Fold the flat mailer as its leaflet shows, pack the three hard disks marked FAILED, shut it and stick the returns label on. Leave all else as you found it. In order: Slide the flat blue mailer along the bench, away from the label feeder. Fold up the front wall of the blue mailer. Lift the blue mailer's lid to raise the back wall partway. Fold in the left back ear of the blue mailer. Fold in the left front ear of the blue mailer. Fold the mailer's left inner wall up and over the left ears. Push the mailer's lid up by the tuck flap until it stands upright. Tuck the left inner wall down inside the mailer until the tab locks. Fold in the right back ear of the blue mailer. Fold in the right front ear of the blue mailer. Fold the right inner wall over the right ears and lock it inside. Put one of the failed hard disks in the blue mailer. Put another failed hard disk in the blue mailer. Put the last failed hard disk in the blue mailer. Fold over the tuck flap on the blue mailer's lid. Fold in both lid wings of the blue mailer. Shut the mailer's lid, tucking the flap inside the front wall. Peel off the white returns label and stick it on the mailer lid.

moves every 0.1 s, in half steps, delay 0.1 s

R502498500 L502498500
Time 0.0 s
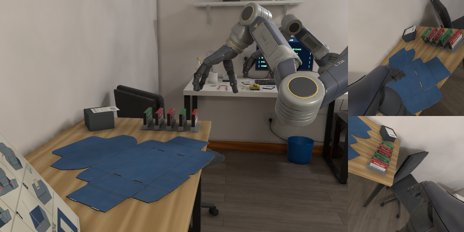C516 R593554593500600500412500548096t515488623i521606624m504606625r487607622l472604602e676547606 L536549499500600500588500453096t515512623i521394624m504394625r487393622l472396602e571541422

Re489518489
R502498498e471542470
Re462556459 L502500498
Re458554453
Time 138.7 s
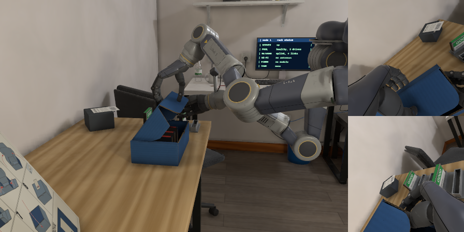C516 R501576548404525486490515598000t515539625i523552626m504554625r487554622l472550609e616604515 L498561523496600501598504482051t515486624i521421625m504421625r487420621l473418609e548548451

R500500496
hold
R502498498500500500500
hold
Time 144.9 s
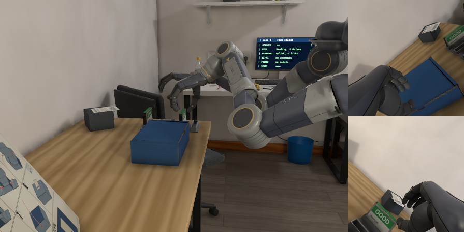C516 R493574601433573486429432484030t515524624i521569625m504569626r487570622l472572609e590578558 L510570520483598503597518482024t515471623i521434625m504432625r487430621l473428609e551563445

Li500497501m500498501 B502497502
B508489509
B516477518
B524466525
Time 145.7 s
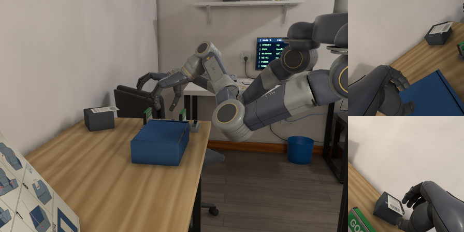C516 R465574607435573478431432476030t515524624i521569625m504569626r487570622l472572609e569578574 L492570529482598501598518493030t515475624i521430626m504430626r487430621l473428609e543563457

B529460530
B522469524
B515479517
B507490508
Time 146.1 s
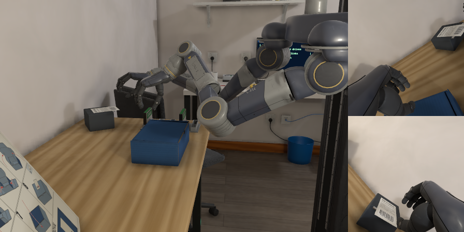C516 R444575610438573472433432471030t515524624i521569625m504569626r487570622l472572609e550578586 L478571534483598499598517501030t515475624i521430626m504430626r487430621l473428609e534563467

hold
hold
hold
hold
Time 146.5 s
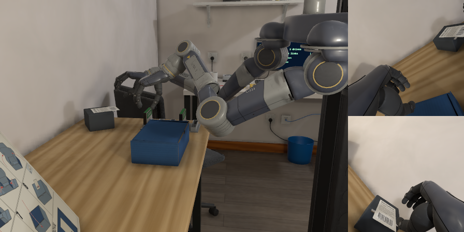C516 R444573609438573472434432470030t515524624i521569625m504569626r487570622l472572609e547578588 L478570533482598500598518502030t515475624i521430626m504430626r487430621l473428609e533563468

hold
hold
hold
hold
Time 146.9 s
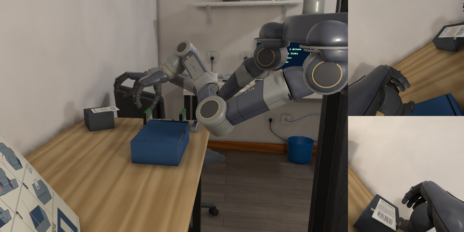C516 R443574610438573472433432470030t515524624i521569625m504569626r487570622l472572609e546578588 L477570534482598499598518502030t515475624i521430626m504430626r487430621l473428609e533563469

hold
R528518502 L514496449502504504500
R546540502 L525494397503506506500
R515554491 L531494373503508510500
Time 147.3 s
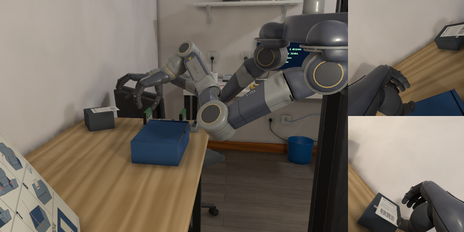C516 R447577611438573472433432470030t515524624i521569625m504569626r487570622l472572609e548579587 L478570527480598501598520500030t515476624i521430626m504430626r487430621l473428609e533565465

R474556478500500500500 L533492371503508514500e533556395
R472538482 L533494369501508514500
L533494369501510514500
L537490370501508514500
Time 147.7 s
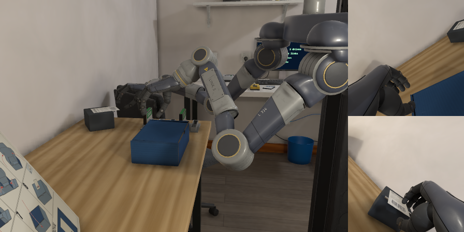C516 R444587608438573472433432470030t515524624i521569625m504569626r487570622l472572609e549582585 L485568499471596504595529495030t515476624i521431626m504430626r487430621l473428609e540578443

L541490372501506514500e584550425
L542490376499506514500e595548438
L542492382499506514500e603546457
L543492388499504514500
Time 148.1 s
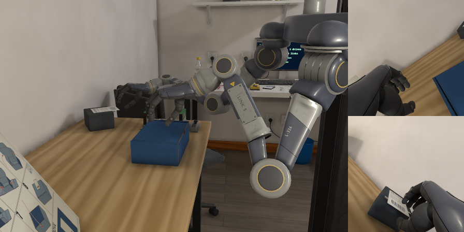C516 R444587608438573472433432470030t515524624i521569625m504569626r487570622l472572609e549582585 L493566472461592507591540490030t515476624i521431626m504430626r487430621l473428609e559590426

L545494394499502514500
L550500401499502514500
L551508413499502512500
L543528434499502508500
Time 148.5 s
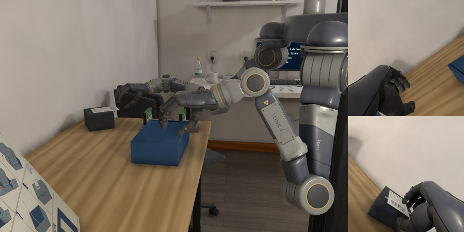C516 R444587608438573472433432470030t515524624i521569625m504569626r487570622l472572609e549582585 L503565450451587508586550488030t515476624i521431626m504430626r487430621l473428609e584600427

L532542455499500506500
L518530476
hold
L502504498
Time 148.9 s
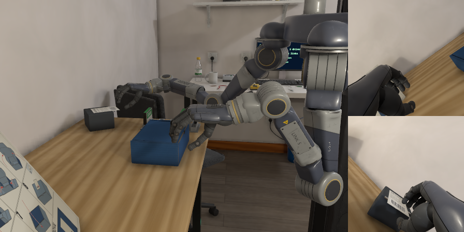C516 R444587608438573472433432470030t515524624i521569625m504569626r487570622l472572609e549582585 L508571442447585508584553487030t515476624i521431626m504430626r487430621l473428609e599605445

hold
hold
L502498500
hold
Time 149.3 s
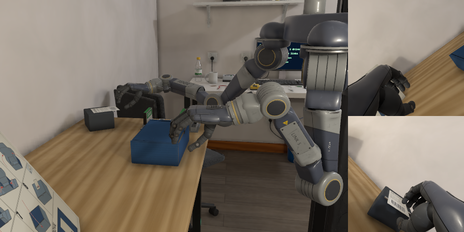C516 R444587608438573472433432470030t515524624i521569625m504569626r487570622l472572609e549582585 L508572442448585508584553487030t515476624i521431626m504430626r487430621l473428609e599605446

R494502497
R481506490
R473510486
R473512484
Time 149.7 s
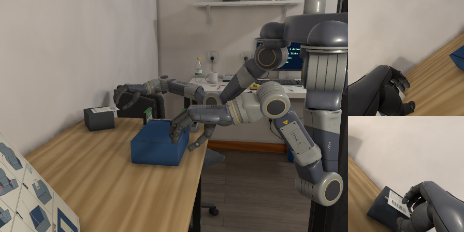C516 R441588606438573472433432470030t515524624i521569625m504569626r487570622l472572609e548581585 L508572442448585508584553487030t515476624i521431626m504430626r487430621l473428609e599605445

R475510486
R479508488
R487504491
R496500496
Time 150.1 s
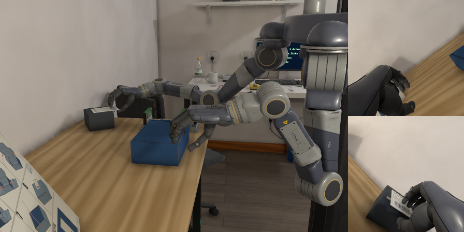C516 R435591604438573472433432470030t515524624i521569625m504569626r487570622l472572609e544578584 L508572442448585508584553487030t515476624i521431626m504430626r487430621l473428609e599605445

hold
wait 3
Rt500504500i500496500m500494499r500495500l500495500
hold
Rt500504500i500496500m500495500r500495500l500495500
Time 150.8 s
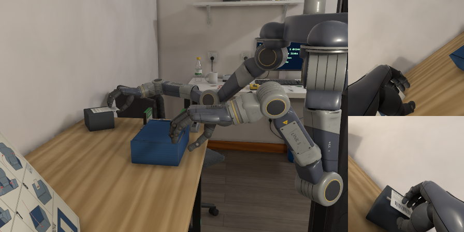C516 R435591604438573472433432470026t515526624i521567625m504566625r487568622l472569609e544578584 L508572442448585508584553487030t515476624i521431626m504430626r487430621l473428609e599605445

Rt500504500i500496500m500496500r500495500l500495500
Ri500496500m500496500r500495500l500495500
Rt500504500i500496500m500495500r500495500l501495500
Rt500504500i500496500m500501500r500495500l501495500
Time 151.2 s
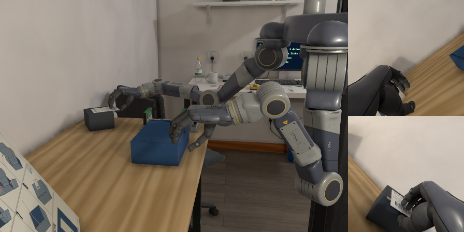C516 R435591604438573472433432470017t515530624i521562625m504562625r487561622l472563609e544578584 L508572442448585508584553487030t515476624i521431626m504430626r487430621l473428609e599605445

Rt500504500i500496500m500501500r500495500l500495500
Rt500504500i500496500r500495500l500495500
Rt500504500i499500500r500494500l500495500
Rt500505500r500500499l500495500
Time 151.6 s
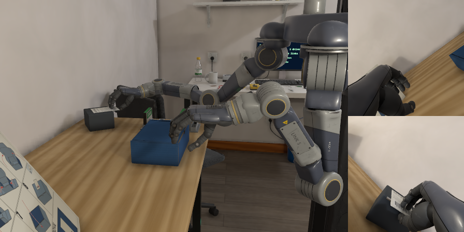C516 R435590604438573472433432470012t515533624i521559626m504562625r487556622l472557609e544578584 L508572442448585508584553487030t515476624i521431626m504430626r487430621l473428609e599605445

Rt500503499i500498499m500499499r501498499l500501500
Rt501508498i500495499m500498499l500502500
hold
Rt500506498
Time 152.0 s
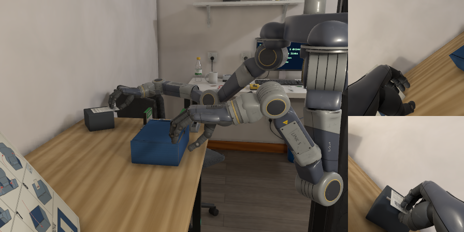C516 R435590604437573472434432470009t516536624i521559625m504561625r488556622l472556609e544578584 L508572442448585508584553487030t515476624i521431626m504430626r487430621l473428609e599605445

Ri500495499m500498500l500499500
hold
hold
Ri499495498r500497499
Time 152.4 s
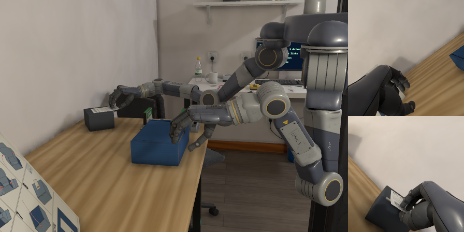C516 R435590604437573472434431470006t516538623i521558626m504559625r488556622l472556609e544578584 L508572442448585508584553487030t515476624i521431626m504430626r487430621l473428609e599605445

Rt500504499
Rt500505499i499494498
Rt501507498i500494498
Rt501508498m500498500
Rt501509497i500493497m500498499
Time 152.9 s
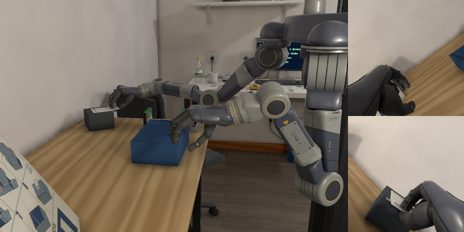C516 R435590604437573472434431470005t515538624i521557625m504559625r487555622l472556609e544578584 L508572442448585508584553487030t515476624i521431626m504430626r487430621l473428609e599605445

Rt501509497i500492497m500497499r500496499
Rt501509497i499491497r501496498l500499500
Rm500497499
Rt501507498i499491497r501496498
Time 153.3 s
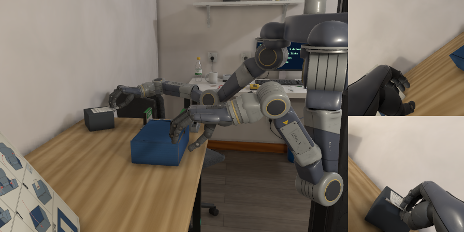C516 R435590604437573472434431470002t515541623i521557625m504558625r487555622l472555609e544578584 L508572442448585508584553487030t515476624i521431626m504430626r487430621l473428609e599605445

R504500500
R506488501r500497499
R512468503498500502500i500491497m501497499
R521444508495500512500i500491497
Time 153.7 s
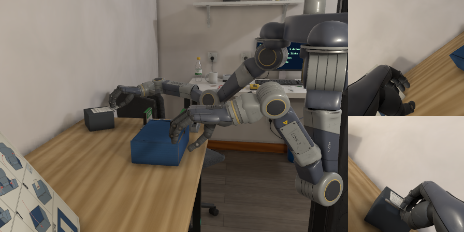C516 R435589604438573472434432470000t515542623i521556625m504557624r488554621l472555609e544578584 L508572442448585508584553487030t515476624i521431626m504430626r487430621l473428609e599605445

R525424510492500521500t501506498r500499500
R523408508490500523500l500499500
R516424505492500519500
R508464499
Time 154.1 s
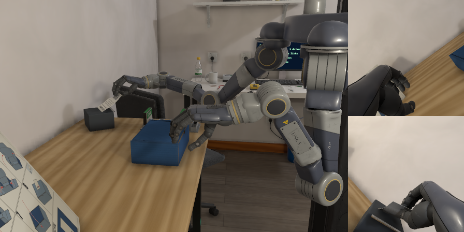C516 R440571606427561468444421475000t515542622i521553624m505556624r488552621l472554609e545579584 L508571442448585508584553487030t515476624i521431626m504430626r487430621l473428609e599605445

R502492498498498502500m500498499
hold
hold
R521482468500508500500 L466512483492524497500
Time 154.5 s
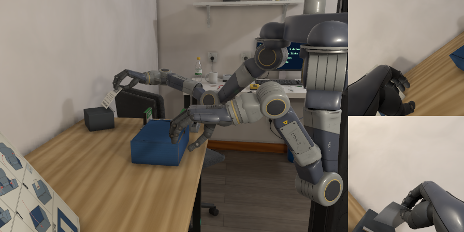C516 R440569606427559467446419475000t515542622i521553624m505556624r488552621l472554609e545579584 L508572442448585508584553487030t515476624i521431626m504430626r487430621l473428609e599605445

R541466434500516500500 L431520466485548493500e436478381
R552466407500520500500 L407522464481560492500
R559472395500520500500 L392524485479566492500
R565476392500520500500 L398514525477566494500
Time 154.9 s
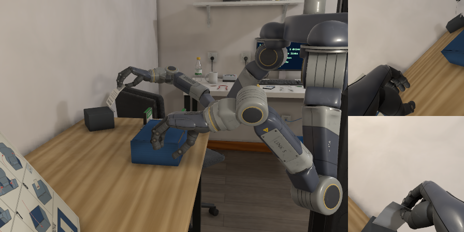C516 R447564594424559474444420481000t515542622i521553624m505556624r488552621l472554609e553590574 L495575437455588514578546458030t515476624i521431626m504430626r487430621l473428609e587600425

R567478392500522502500 L418496569478564496500
R569480392500522502500 L448482599478560498500
R569482392498522500500 L482472612478554500500
R565484396498520500500 L505472608482548502500
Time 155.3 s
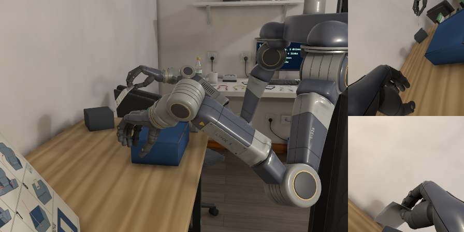C516 R463559568420559489441420492000t515542622i521553624m505556624r488552621l472554609e574602557 L477575452469593517546531417030t515476624i521431626m504430626r487430621l473428609e559581410

R560488407500520500500t502506498m500497498 L516478595486542503500
R557492411500518500500 L521484582488536503500e457468512
R555496413500518500500 L526494572490532501500
R553500415500518500500 L525502560492526501500
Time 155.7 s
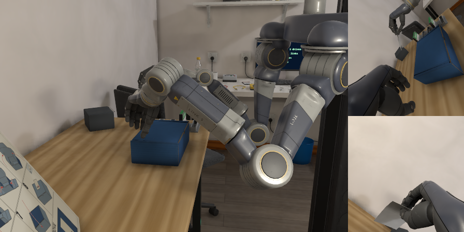C516 R474557549419559499441419500000t516542623i521553624m505556623r488552621l472554609e584604553 L480571471472595516520522405030t515476624i521431626m504430626r487430621l473428609e551575412

R551508417500518500500 L515502535496514500500
R548516424500518500500
R539532438500518500500
R526540458500516500500
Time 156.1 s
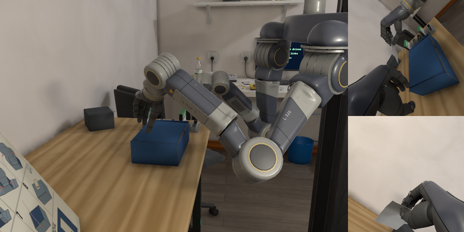C516 R485559531420559510441419507000t516542623i521553624m505556623r488552621l472554609e590605553 L483572479474595515508518402030t515476624i521431626m504430626r487430621l473428609e548573414

R514526481
hold
hold
hold
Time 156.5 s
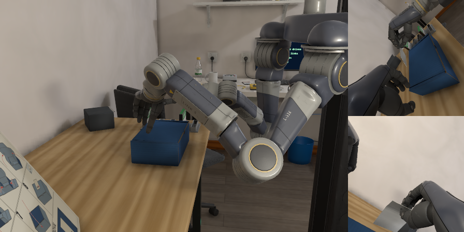C516 R489565525421559516442419512000t516542623i521553624m505556623r488552621l472554609e592605555 L483572478474595516509518402030t515476624i521431626m504430626r487430621l473428609e548573414

hold
hold
L502498504
R500498504 L504498506
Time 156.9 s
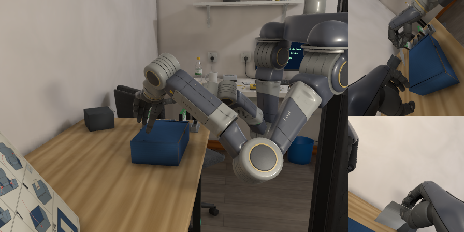C516 R489565526421559515442419512000t516542623i521553624m505556623r488552621l472554609e592605555 L483572478474595516509519402030t515476624i521431626m504430626r487430621l473428609e548573414

hold
hold
hold
R510508501 L496498528496506500500t500501500i500499500m500499500r500499500l500499500
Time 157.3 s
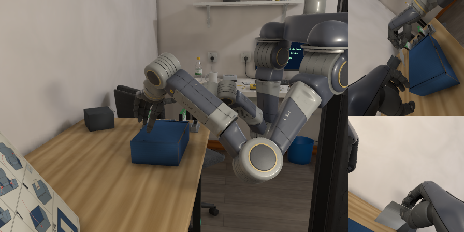C516 R489564526421559515442419511000t516542623i521553624m505556623r488552621l472554609e592605554 L483572479474595516509518402030t515476624i521431626m504430626r487430621l473428609e548574414

R516518501 L493498559494510499500
R516522501 L494498571492510499500
R516522501500498500500 L494498571492510499500
R524524498 L496500569494510499500
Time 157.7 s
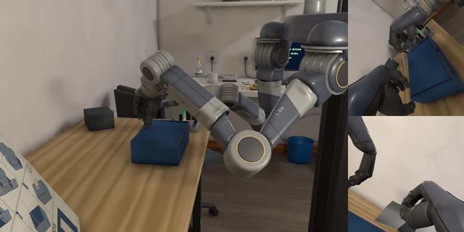C516 R491568526421559515442419511000t516542623i521553624m505556623r488552621l472554609e596605557 L482572489476596513503514401032t515476624i521430626m504429626r487429621l473427609e542570419

R532526495 L496502567494510499500
R534532493 L496504567494510499500e467470539
R530536495 L496506569494512497500
R526538496 L498510566494512497500
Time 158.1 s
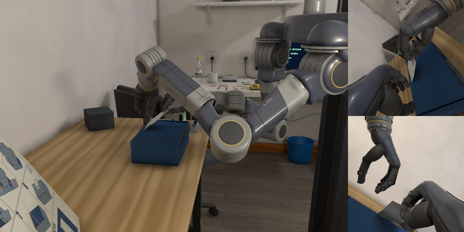C516 R497574525421559515442419511000t516542623i521553624m505556623r488552621l472554609e603604562 L480573504478597510495509401032t515476624i521430626m504429626r487429621l473427609e534564428

R522536496 L500514566494510499500
R516532497 L499518564494510499500
R512526499 L501522562494510499500
R506514499 L503530558494510499500
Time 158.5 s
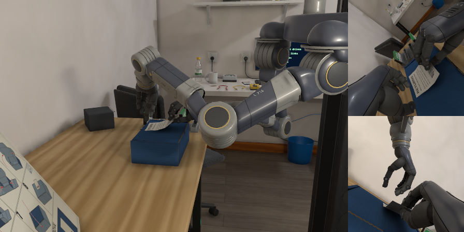C516 R501582524421559515442419511000t516542623i521553624m505556623r488552621l472554609e610602567 L480577520482598506486503401032t515476624i521430626m504429626r487429621l473427609e528559442

L504536550494510499500
R502500498 L505534530
L503526508
L504524498
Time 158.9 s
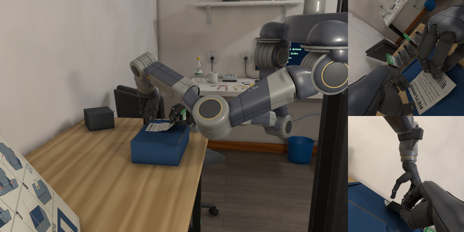C516 R502584524421559515442419511000t516542623i521553624m505556623r488552621l472554609e610602567 L480584529484599503481500402032t515476624i521430626m504429626r487429621l473427609e528559448

L502520498
L502514498
hold
hold
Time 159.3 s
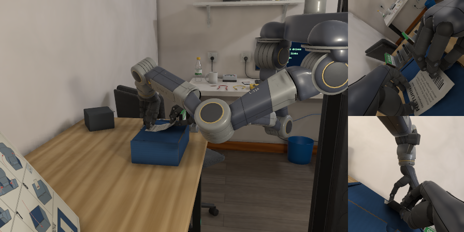C516 R502584524421559515442419511000t516542623i521553624m505555623r488552621l472554609e610602567 L480586529483598504481501402032t515476624i521431625m504429626r487429621l473427609e529560448

Rt500503499i500497499m500499500
Rt500499500i500500501m500500501 Li500498501
Rt500498500i500502500m500502500r500502500l500502500
Rt500497500i500503500m500503500r500503500l500503500
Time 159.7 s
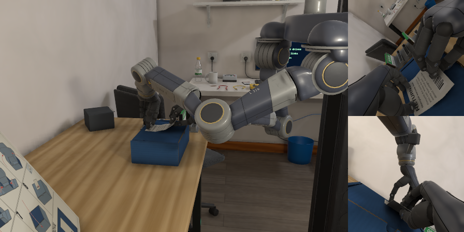C516 R502584524421559515442419511000t516541623i521554625m505555623r488552621l472554609e610602567 L480586529483598505481501402031t515476624i521431625m504429626r487429621l473427609e529560448

Rt500497500i500503499r500504500l500504500 Li501497501
Rm500501500
Rm500499500 Lt500501501
hold
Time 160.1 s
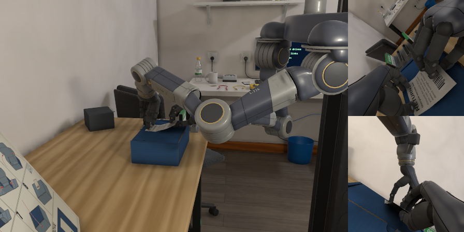C516 R502584524421559515442419511004t516538623i521557624m505557623r488556621l472558609e610602567 L480586529483598505481502402031t515476624i521431625m504429626r487429621l473427609e529560448

Li501496500
hold
Rt501500500 Lt500502500
hold
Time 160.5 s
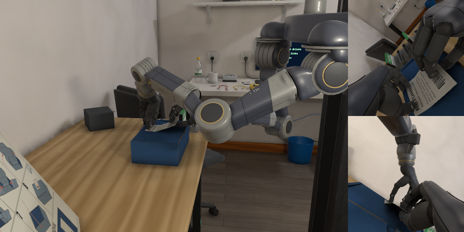C516 R502584524421559515442419511004t516538623i521557624m505556623r488556621l472558609e610602567 L480586529483598504481501402031t515475625i522429625m504429626r487429621l473427609e528560448

R502500500 Lt500503500i500498501
R504500500
R506500499 L504512498
R510498497 L506512496i500497501
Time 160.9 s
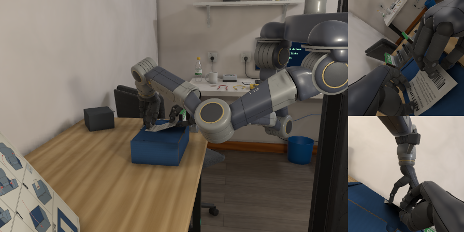C516 R502584524421559515442419511004t516538623i521557624m505556623r488556621l472558609e610602567 L480586529483598504481501402032t515476624i521430625m504429626r487429621l473427609e529560448

R510498497 L510512495500500500500
R512498497 L514512495e503506488
R514496497t499501500 L516512495
R512498497 L514512495500502498500t502502500
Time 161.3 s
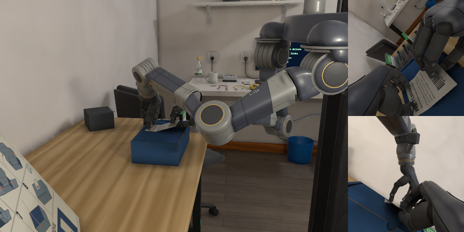C516 R503584524421559515442419511004t516537623i521557624m505556623r488556621l472558609e610602568 L481586529483598505481502402032t513477624i521430625m504429626r487429621l473427609e529561446

R508498499t499501499 L512512495t503502500
R508498499 L514512495
R512498497 L516512495500500498500
R512500497 L514512495t503501501
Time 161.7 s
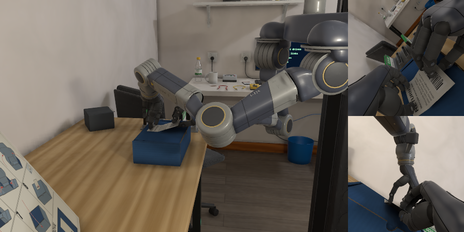C516 R505584524421559515442419511003t516538623i521557624m505556623r488556621l472558609e611601569 L484586528483598506480503402034t514478624i521428626m504429626r487429621l473427609e529562445

R512500497 L510512495500500500500
R516500497t500498501i500502501m500502501r500504500l500504500 L510512495t501498500i500503499m500501499
R536490503t500496501i500503501m500503501r500505501l500506500 L518514494502500498500t501493499i500506499m500502499
R570476516t500495502i500503501m500504502 L530514493t502490498i500508498m500503499
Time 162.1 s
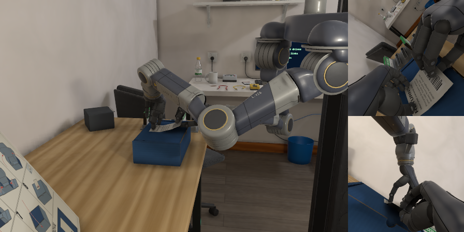C516 R508584523421559515442419511004t515538622i521557624m505556623r488557621l472559609e612601570 L486586528483598507480503402034t513477624i521428626m504430625r487429621l473427609e530563444

R583462535i500502500 L538512493t505491499
R575454558i500502500m499502501r500501500 L539512491t505496500i500501500m500501500
R561452575t500499500 L540510493t503501501i500498501m500499500
R549452582 L540510493t503504501i500498501m500501500r500508500l500508500
